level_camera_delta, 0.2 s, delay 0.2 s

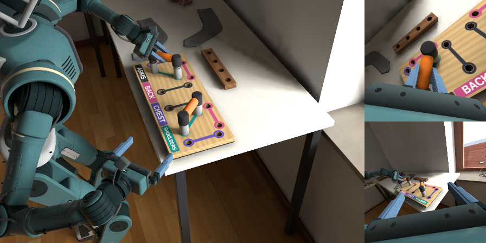R -128 728 662, 47 10 88, 88 5 -48, 110. L -124 866 1290, 63 77 13, -40 45 -80, 30. Base. Camera 983, -4 69 72, 100 6 0

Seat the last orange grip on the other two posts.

R500500500 L500514500500500500471 B500500500
